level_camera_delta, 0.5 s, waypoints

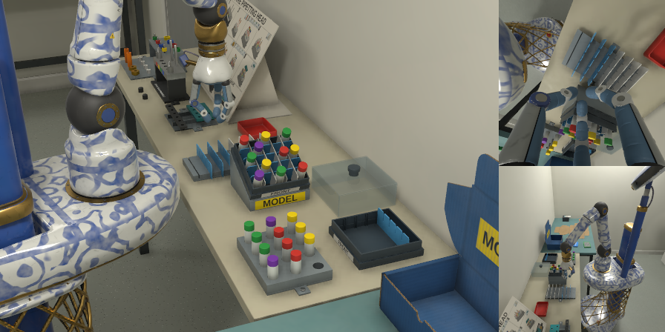R -93 662 1502, 0 100 -2, 94 1 34, 16, tips 0 -16 147, 14 8 146, -13 8 146. Base. Camera 818, -1 47 88, 100 2 0

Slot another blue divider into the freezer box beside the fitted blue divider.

R473586522499502501499t500500500i500500500m500500500 B500500500
